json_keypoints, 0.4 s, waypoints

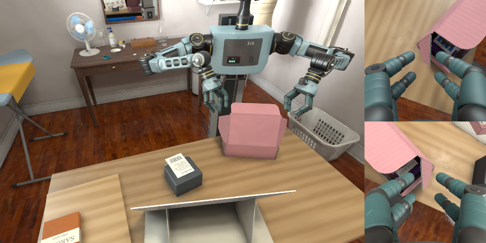R 436 -159 1003, 43 35 -83, 65 -76 2, 31, tips 19 -24 131, 19 23 131, -19 23 131, -19 -23 131. L 475 153 1003, 32 -44 -84, -82 -57 -2, 30, tips 19 23 131, 19 -23 131, -19 -23 131, -19 23 131. Base. Camera 1234 -330 1520, -80 1 -60, 2 100 -2
{"right": {"points": [384.2, -200.6, 1103.5, 419.2, -139.8, 1003.0, 452.2, -178.3, 1003.9], "thumb": [18.9, -23.5, 131.4], "index": [18.6, 23.4, 131.5], "middle": [-18.6, 23.2, 131.2], "ring": [-18.6, -23.4, 131.3]}, "left": {"points": [436.1, 206.0, 1103.6, 454.7, 138.9, 1002.7, 495.6, 166.9, 1003.8], "thumb": [18.7, 22.9, 131.0], "index": [18.6, -22.9, 131.2], "middle": [-18.6, -22.9, 131.3], "ring": [-18.6, 23.1, 131.3]}, "base": [0.0, 0.0, 0.000]}

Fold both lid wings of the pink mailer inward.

{"right": {"points": [377.5, -197.1, 1073.8, 422.6, -136.9, 978.0, 450.3, -168.2, 980.4], "thumb": [18.9, -17.6, 131.4], "index": [18.6, 17.4, 131.5], "middle": [-18.6, 18.2, 131.2], "ring": [-18.6, -18.4, 131.3]}, "left": {"points": [427.8, 203.1, 1073.1, 455.9, 132.8, 977.6, 491.3, 156.4, 980.2], "thumb": [18.7, 17.9, 131.0], "index": [18.6, -17.9, 131.2], "middle": [-18.6, -17.9, 131.3], "ring": [-18.6, 17.1, 131.3]}}
